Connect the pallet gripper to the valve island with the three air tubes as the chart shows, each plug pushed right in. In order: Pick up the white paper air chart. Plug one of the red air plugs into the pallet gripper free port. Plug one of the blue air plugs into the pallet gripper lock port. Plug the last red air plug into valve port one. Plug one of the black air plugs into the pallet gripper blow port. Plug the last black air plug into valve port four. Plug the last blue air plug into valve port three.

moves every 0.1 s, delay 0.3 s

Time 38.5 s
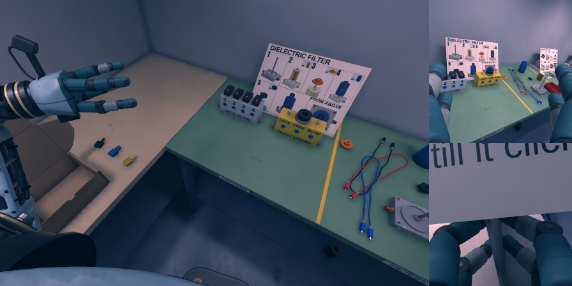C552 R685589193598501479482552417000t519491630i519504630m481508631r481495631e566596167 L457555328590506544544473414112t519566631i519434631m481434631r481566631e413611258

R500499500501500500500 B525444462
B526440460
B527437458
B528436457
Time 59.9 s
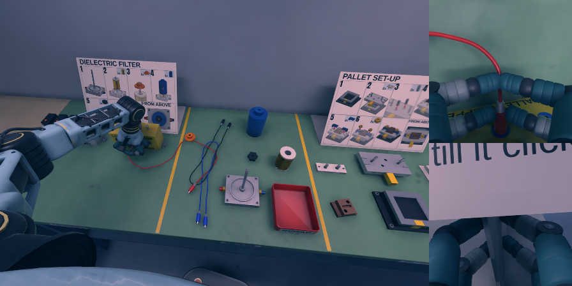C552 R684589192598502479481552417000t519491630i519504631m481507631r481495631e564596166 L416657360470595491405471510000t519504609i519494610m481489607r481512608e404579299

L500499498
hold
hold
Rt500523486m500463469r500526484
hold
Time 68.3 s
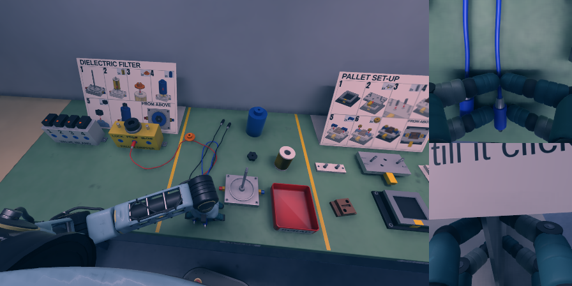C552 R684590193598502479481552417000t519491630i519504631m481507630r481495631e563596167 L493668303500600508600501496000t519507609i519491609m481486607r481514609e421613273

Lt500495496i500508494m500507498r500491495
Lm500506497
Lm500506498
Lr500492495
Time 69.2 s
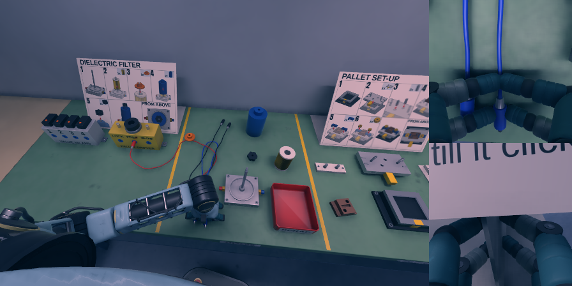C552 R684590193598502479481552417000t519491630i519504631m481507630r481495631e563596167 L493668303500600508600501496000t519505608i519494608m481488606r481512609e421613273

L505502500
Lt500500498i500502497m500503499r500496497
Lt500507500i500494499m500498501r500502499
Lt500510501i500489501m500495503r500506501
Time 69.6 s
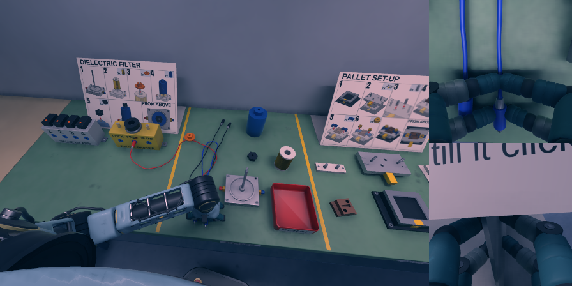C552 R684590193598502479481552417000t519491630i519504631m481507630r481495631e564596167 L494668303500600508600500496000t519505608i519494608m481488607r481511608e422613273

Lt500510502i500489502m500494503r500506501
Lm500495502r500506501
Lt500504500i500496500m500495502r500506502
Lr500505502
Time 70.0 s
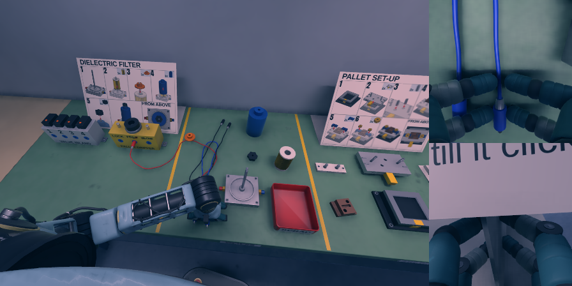C552 R684590192598502479481552417000t519491630i519504631m481507630r481495631e564596167 L495669303500600508600500495009t519513609i519487608m481485608r481514608e423614273

Lm500496503
L499502500m500496503r500504502
L499503500
Lr500503503
Lt500495500i500505500m500502502r500498502
Lm500504501r500497501
Lt500495500i500505500r500496501
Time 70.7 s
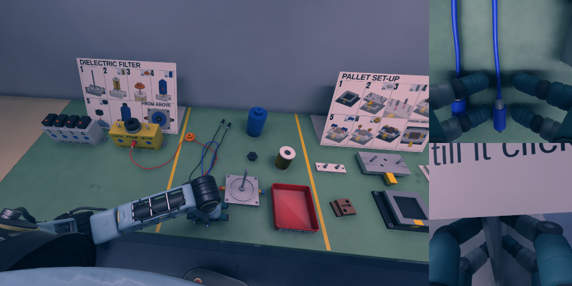C552 R684590193598502479481552417000t519491630i519504631m481507630r481495631e564596167 L495668303500600508600500495020t519518609i519482609m481482608r481519608e423614273

Lt500495500i500505500m500504501r500496501
Lt500495500i500505500m500504501r500496501
Lt500495500i500505500m500499501r500501501
Lt500495500i500505500
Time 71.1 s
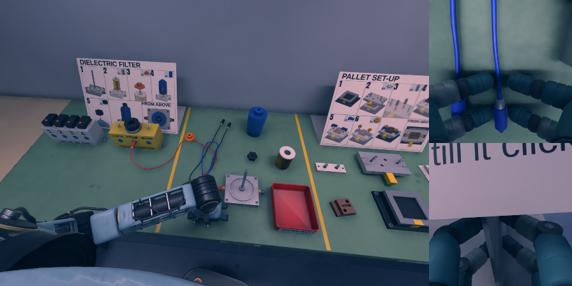C552 R684590193598502479481552417000t519491630i519504631m481507630r481495631e564596167 L495669303500600507600500495010t519513609i519487609m481486608r481515608e423614273

Lt500495500i500505500m500498501
Lt500495500i500505500
Lt500494500i500505500
Lt500494499i500506499
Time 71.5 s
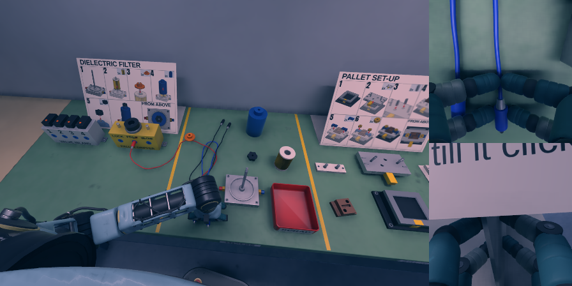C552 R684590193598502479481552417000t519491630i519504631m481507630r481495631e564596167 L495669303500600507600500496000t519507609i519492609m481487607r481514607e423614273

Lt500497497i500504497m500501500r500499500
Lt500495495i500508494m500505498r500495498
Lt500493494i500511492m500508496r500492496
Lt500493494
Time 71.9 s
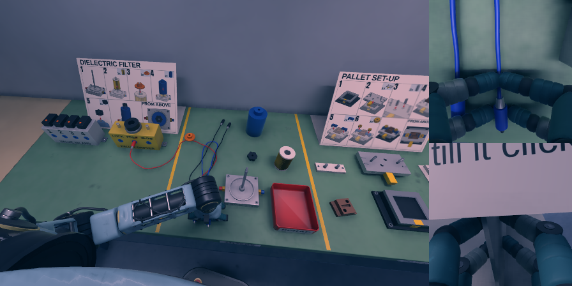C552 R684590193598502479481552417000t519491630i519504631m481507630r481495631e563596167 L496668303501600508600500495000t519505611i519492611m481486608r481515608e423614273

hold
hold
hold
L498499500
L497495501
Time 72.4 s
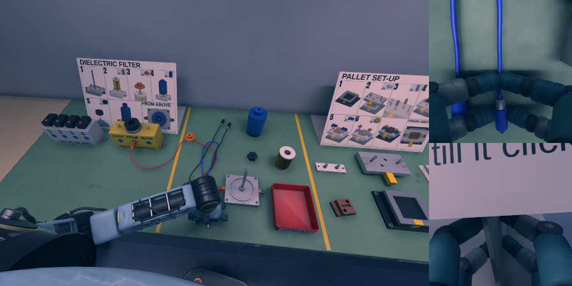C552 R684590193598502479481552417000t519491630i519504631m481507630r481495631e564596167 L495669303500600508600500495000t519505610i519493610m481488607r481513607e423614273

L495485507
L491474513500502500500
L484467523500508500500
L477465530500515500500
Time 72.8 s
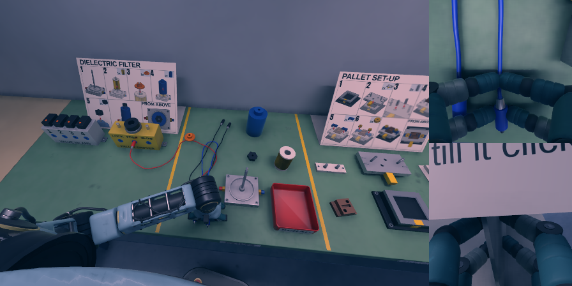C552 R684590193598502479481552417000t519491630i519504631m481507630r481495631e564596167 L495668303500600508600500496000t519505610i519493610m481488608r481513608e423614273

L472470532500524501500
L470477530499532501500e472475522
L468483526500537502500e470472520
L467487524500540502500
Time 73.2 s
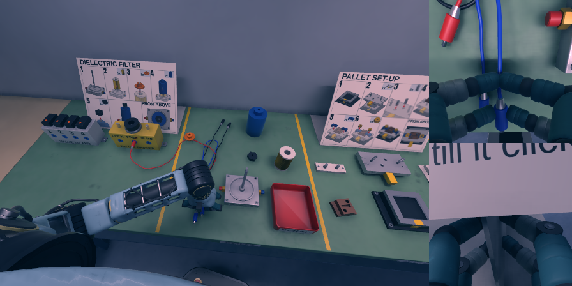C552 R684590193598502479481552417000t519491630i519504631m481507630r481495631e564596167 L490658310501600508599500486000t519505610i519493610m481488608r481513608e420611276

L464489522501541502500
L462491522501541503500
L459492522502541503500
L457493522503541504500
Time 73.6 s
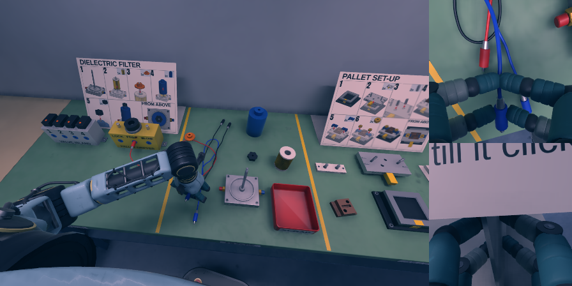C552 R684590192598502479481552417000t519491630i519504631m481507630r481495631e564596166 L481653318502600507586502448000t519505610i519493610m481488608r481513608e411603283

L454494522504541505500
L453495521504541506500
L452497520504541507500
L451499520505541507500
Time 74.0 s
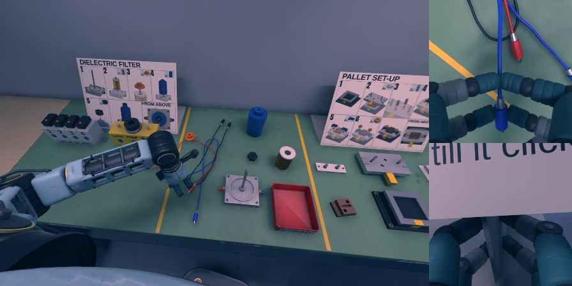C552 R684590192598502479481552417000t519491630i519504631m481507630r481495631e564596166 L468650325502600509554506416000t519505610i519493610m481488608r481513608e401593284

L450500520505541508500
Rm500464471r501527482 L449501520504541508500
L449501520503541509500
L448502520501541509500
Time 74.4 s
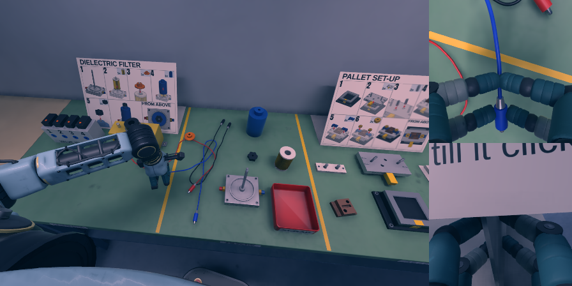C552 R684590192598502479481552417000t519491630i519504631m481507630r481495631e564596166 L453649332500599513512513402000t519505610i519493610m481488608r481513608e392582283

L449503520500541509500
L450504520498541508500
L451504519497541508500
L453505519495541507500
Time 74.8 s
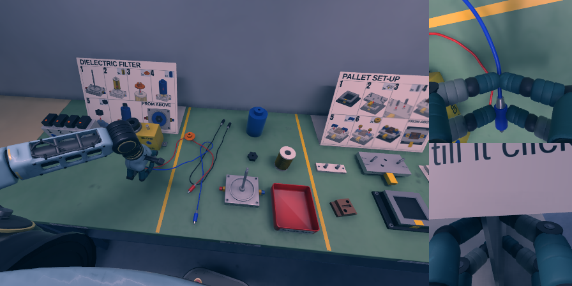C552 R684590192598502479481552417000t519491630i519504631m481507630r481495631e564596166 L440650338498599517472515405000t519505610i519493610m481488608r481513608e386572280

L455505518494541506500
L458506518493541504500
L461506518493541503500
L464507517492541501500
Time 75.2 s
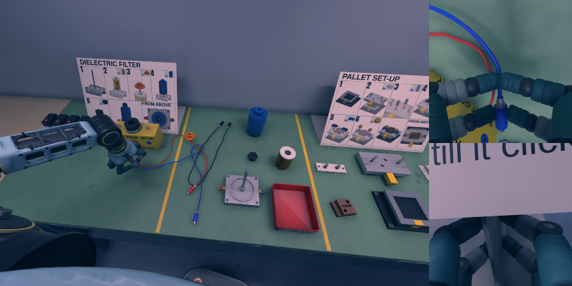C552 R684590192598502479481552417000t519491630i519504631m481507630r481495631e564596166 L422652345496599514429507430000t519505610i519493610m481488608r481513608e384567279

L468507517491540499500
L472508516489539498500
L477508516489535497500
L483509515490529496500
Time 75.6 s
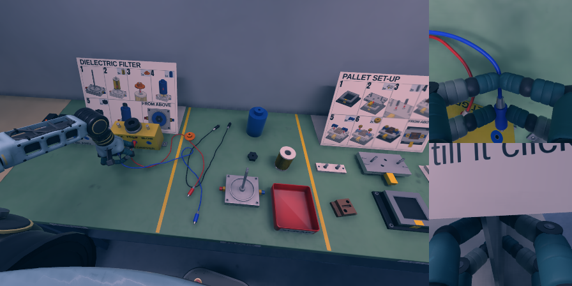C552 R684590192598502479481552417000t519491630i519504631m481507630r481495631e564596166 L410654350498600507405501468000t519505610i519493610m481488608r481513608e385568281

L489508512493520496500
L494507508495512498500
L497504504
L499502502
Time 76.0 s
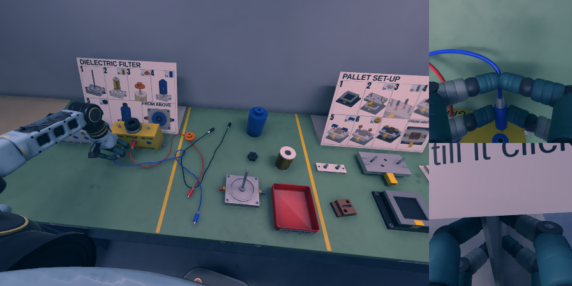C552 R684590192598502479481552417000t519491630i519504631m481507630r481495631e564596166 L403656355503600495400503503000t519505610i519493610m481488608r481513608e391575286

hold
hold
L499500499501500500500
hold
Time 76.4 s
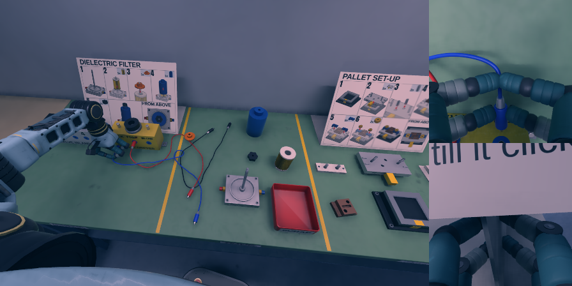C552 R684590192598502479481552417000t519491630i519504631m481507630r481495631e564596166 L402658357504600491401505511000t519505610i519493610m481488608r481513608e395578289

hold
hold
L500499500
L500498502500501500500
L500497504
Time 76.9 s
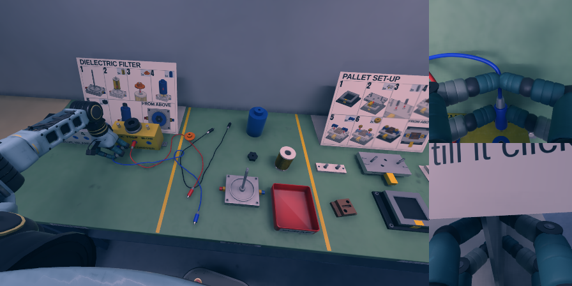C552 R684590192598502479481552417000t519491630i519504631m481507630r481495631e564596166 L402658357504600492401505511000t519505610i519493610m481488608r481513608e394578289

L500497505500502499500
L500498506
L500498506
L500499506500500500500
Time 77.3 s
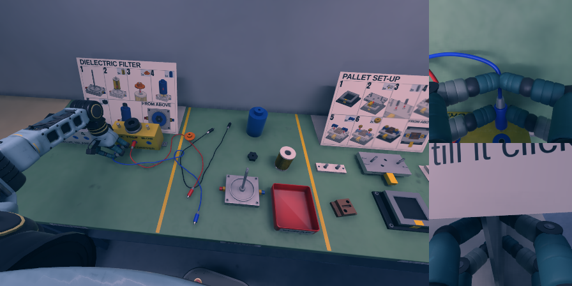C552 R684590192598502479481552417000t519491630i519504631m481507630r481495631e564596166 L402658357504600491401505511000t519505610i519493610m481488608r481513608e395578290

L500499506
L500500507
L500500506
hold
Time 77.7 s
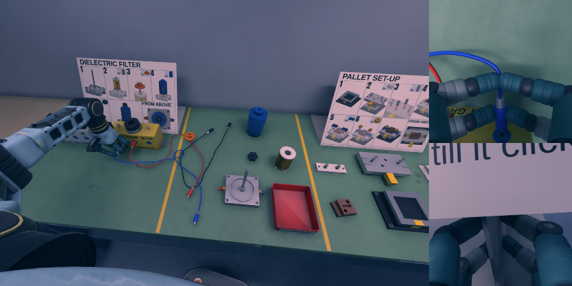C552 R684590192598502479481552417000t519491630i519504631m481507630r481495631e564596166 L402657359504600491401506513000t519505610i519493610m481488608r481513608e397579291

hold
hold
hold
hold
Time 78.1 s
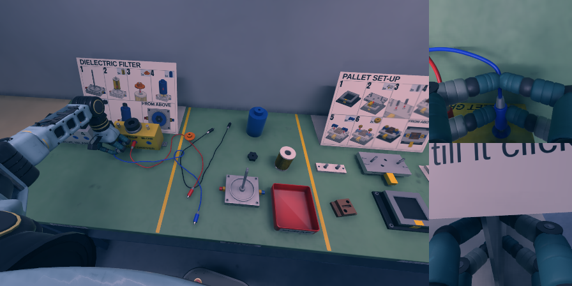C552 R684590192598502479481552417000t519491630i519504631m481507630r481495631e564596166 L402657361504600491401505512000t519505610i519493610m481488608r481513608e398580293

L500500501t500490492i500514489m500511493r500490493
L500500503t500489490i500516486m500513490r500487491
L500500504i500517485r500487490
L500500506
L501500507
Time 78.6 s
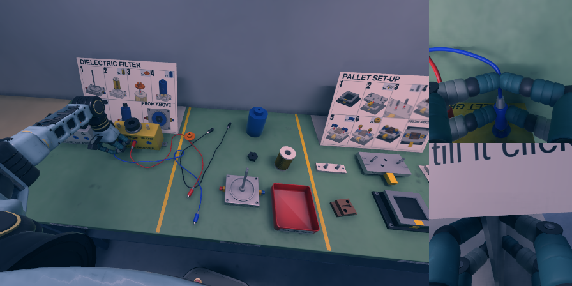C552 R684590192598502479481552417000t519491630i519504631m481507630r481495631e564596166 L402657362504600491401505512000t519505610i519493610m481489608r481512607e399580293

L501500509
L501500510
Rt500523487i501475484m501464472r501528482 L501501511
L501501511
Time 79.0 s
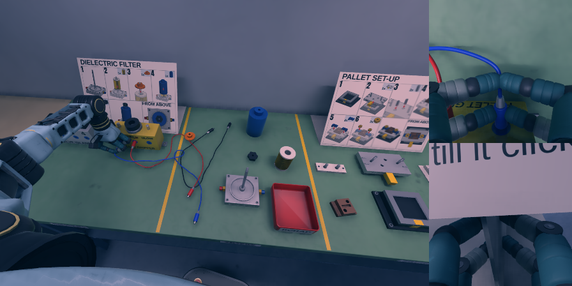C552 R684590193598502479481552417000t519491630i519504631m481507630r481495631e564596167 L403657363504600491401505512000t519505610i519493610m481489607r481512607e400580295

L501500511
L500501502
L500501501m500513490
Lr500488491
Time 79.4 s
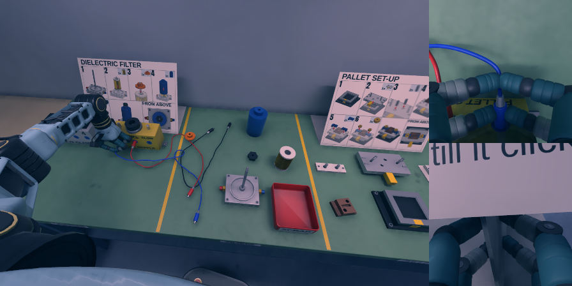C552 R684590193598502479481552417000t518491630i519504631m481507630r481495631e564596168 L403657365504600491401505512000t519505610i519493610m481489608r481512607e402581297

hold
hold
hold
L501500501
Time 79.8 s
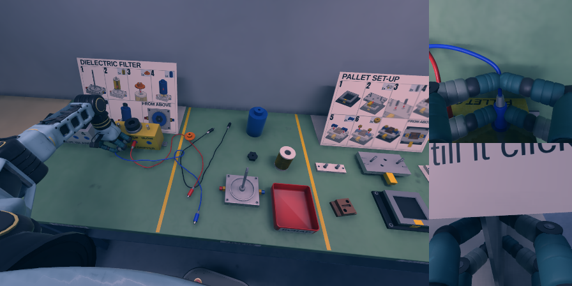C552 R684590193598502479481552417000t518491630i519504631m481507630r481495631e564596167 L403657364504600492401505512000t519505610i519493610m481489607r481511607e401581296

L501500499
hold
hold
L501500499500500500500
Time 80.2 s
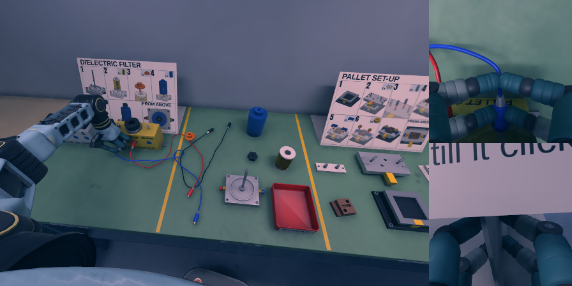C552 R684590193598502479481552417000t518491630i519504631m481507630r481495631e564596167 L403657364504600492401505512000t519505610i519493610m481489607r481511607e401581296

hold
hold
hold
Li500516486
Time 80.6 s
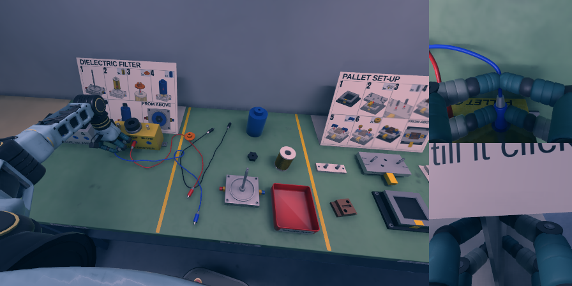C552 R684590192598502479481552417000t518491630i519504631m481507630r481495631e564596166 L403657363504600492401505512000t519505610i519493610m481489607r481511607e401580295

Lt500495493i500510490m500508494r500492494
Lt500506497i500497496m500498499r500501499
Lt500512499i500488499m500491502r500508502
Lt500512501i500486501m500490502r500508502
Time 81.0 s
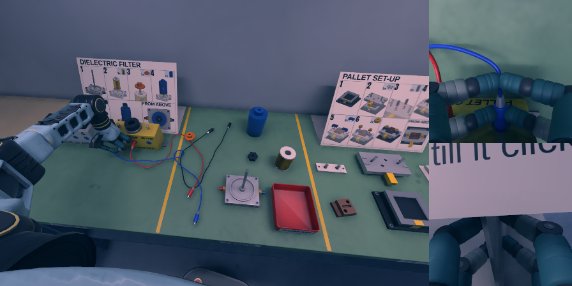C552 R684590192598502479482552417000t518491630i519504631m481507630r481495631e564596166 L403657363504600492401505512000t519505610i519493610m481489607r481512607e400580295

Lt500510501r500508502
Lm500497501r500504501
Lt500502500m500499500r500501500
L499499499
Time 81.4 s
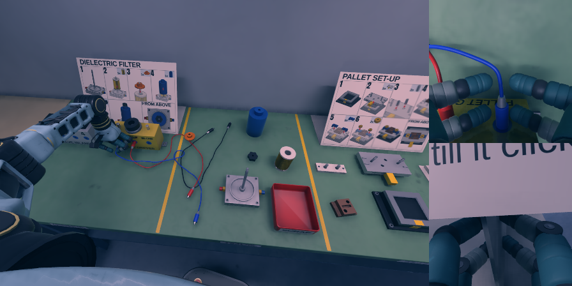C552 R684590192598502479481552417000t518491630i519504631m481507630r481495631e564596166 L403657363504600492401505512017t519517609i519483609m481482609r481518609e400580295

Lr500499500
L499498499
L499495498
L499489497
L498479492
L497469485
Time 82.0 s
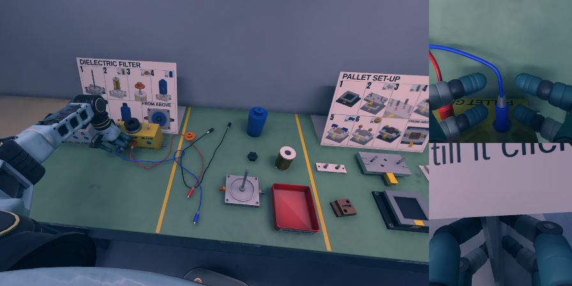C552 R684590192598502479481552417000t518491630i519504631m481507630r481495631e564596166 L403657363504600492401505512024t519520609i519480609m481480609r481520609e400580295

L495461474
L494457463
L494459454
L495463449
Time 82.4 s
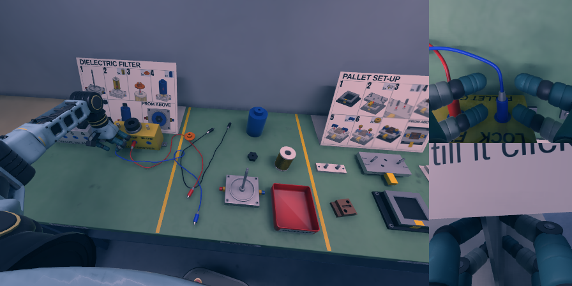C552 R684590192598502479481552417000t518491630i519504631m481507630r481495631e564596166 L403652362504600492401505512024t519520609i519480609m481480609r481520609e396578292

L497472455
L498480464
L499489478
hold
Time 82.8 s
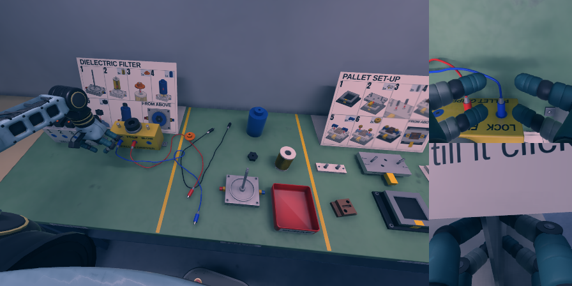C552 R684590192598502479481552417000t518491630i519504631m481507630r481495631e564596166 L401639350503600493401504512024t519520609i519480609m481480609r481520609e385564281

hold
hold
hold
L500500499
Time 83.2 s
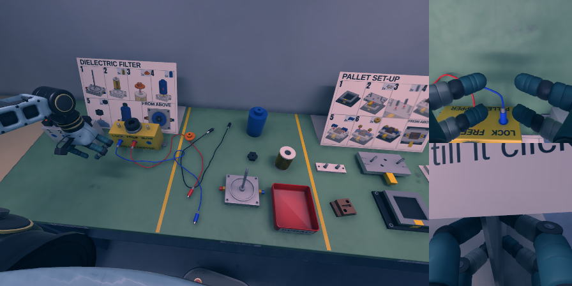C552 R684590192598502479481552417000t518491630i519504631m481507630r481495631e564596167 L400634341504600493401504512024t519520609i519480609m481480609r481520609e381553276

hold
hold
L500500499
L500500499
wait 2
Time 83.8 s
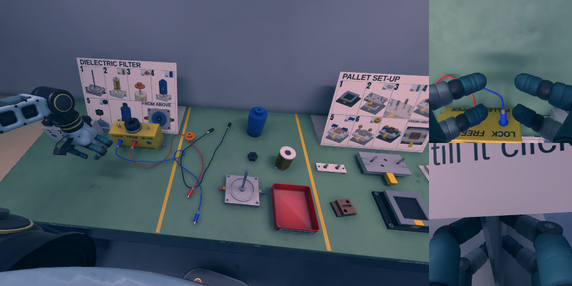C552 R684590192598502479481552417000t518491630i519504631m481507630r481495631e564596166 L401634340504600492401505512024t519520609i519480609m481480609r481520609e381553276

B500503499
B502513497
B505527493
B508540489
Rm500465473r500528481 B509549487
B510553486
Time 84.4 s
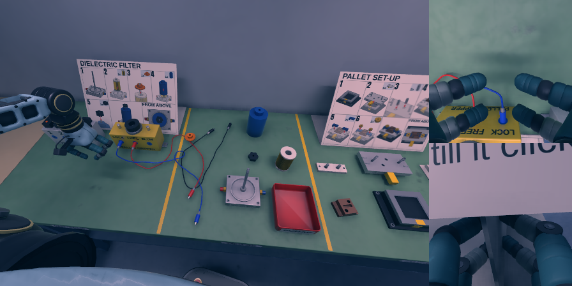C552 R684591193598502479481552417000t518491630i519504631m481507630r481495631e563596167 L400633341503600492401504512024t519520609i519480609m481480609r481520609e380553276

B510553486
B509548487
B507538489
B504525493
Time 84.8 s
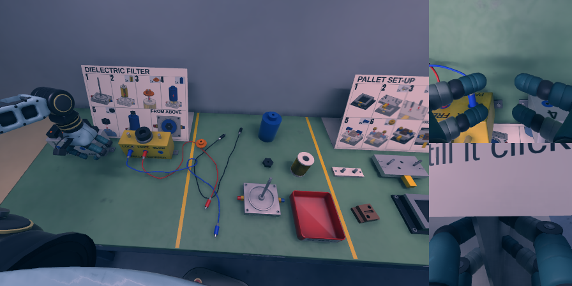C552 R684589193598502479481552417000t518491630i519504631m481507630r481494631e564596166 L400635340504600492401505512024t519520609i519480609m481480609r481520609e382553275

B502512497
hold
hold
hold
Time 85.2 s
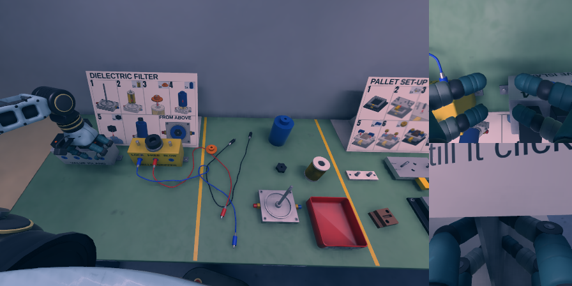C552 R685589192598501479482552417000t518491630i519504631m481507630r481494631e567596165 L402635340504600492401505512024t519520609i519480609m481480609r481520609e384552274

hold
hold
L501500503502497501500t500506501i500494501m500494501r500506501
L507498506505493502500
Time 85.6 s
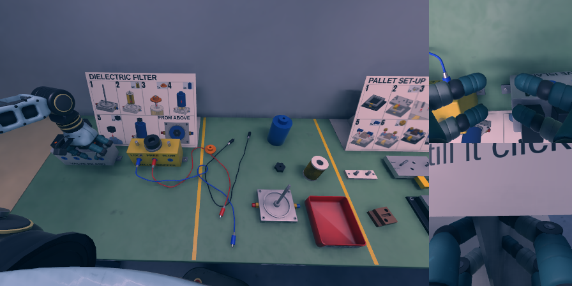C552 R684590193598502479481552417000t518491630i519504631m481507630r481494631e563596167 L400634341504600492401505512024t519520609i519480609m481480609r481520609e380553276

L516496512510485504500
L523495517514478505500
L531495521516471504500
L538495522517467502500
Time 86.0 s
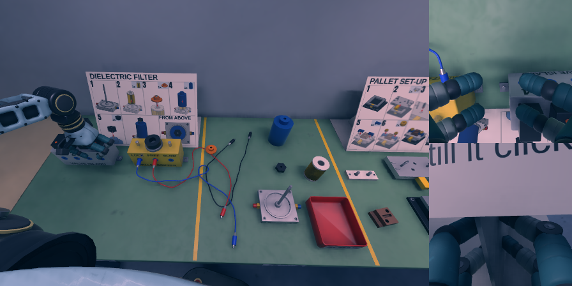C552 R684589192598502479482552417000t518491630i519504631m481507630r481494631e565596166 L402634341503600493401504510032t519524610i519476610m481476610r481524610e382552275

L544495521517465499500
L549495519516464496500
L554496515515463493500
L557496511513463491500
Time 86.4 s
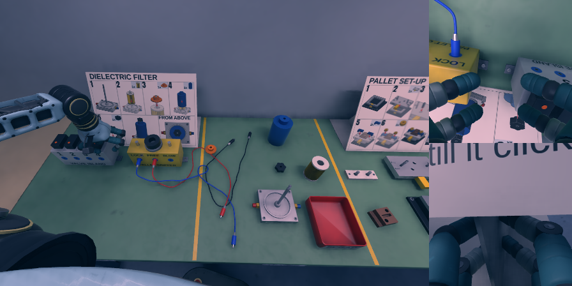C552 R684590192598502479481552417000t518491630i519504631m481507630r481494631e564596166 L410633348498600509402499482035t519526610i519474610m481474610r481526610e381554276

L560497507511462489500
L562497504509463487500
L564499500507463485500
L564499496505463483500
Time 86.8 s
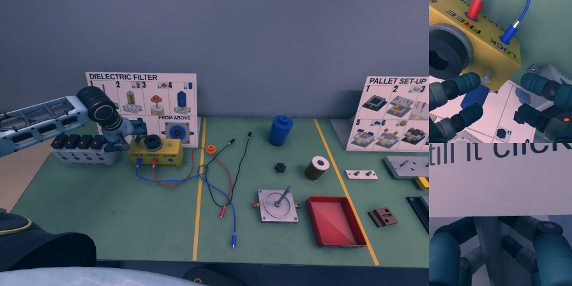C552 R684590192598502479481552417000t518491630i519504631m481507630r481494631e564596166 L428631354496597525419512442035t519526610i519474610m481474610r481526610e384562280

L565500492503463482500
L565501489501463482500
L564502486499464482500
L563503484497464482500
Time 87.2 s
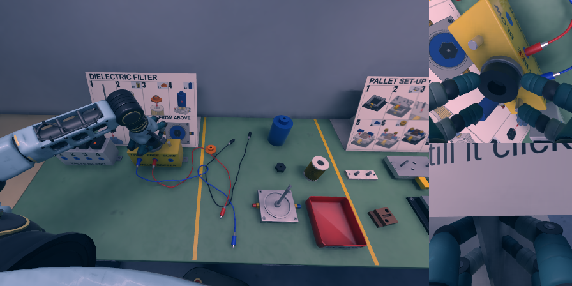C552 R684590192598502479481552417000t518491630i519504631m481507630r481494631e564596166 L448631354500595531452527417035t519526610i519474610m481474610r481526610e390575285

L561504481496464482500
L559506478494464483500
L556508475492464484500e541530505
L553509473491464485500
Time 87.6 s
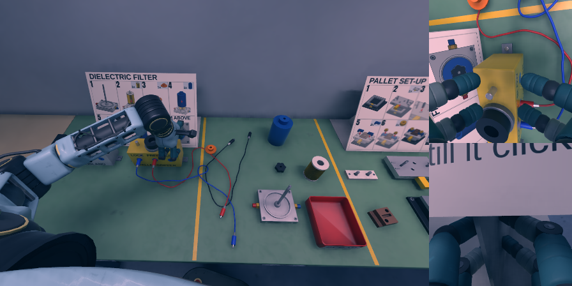C552 R684590192598502479481552417000t518491630i519504631m481507630r481494631e564596166 L469632350506595531494531405035t519526610i519474610m481474610r481526610e401587290

L550511471490463487500
L546513468489463489500
L542514466488463491500
L537516465488463493500
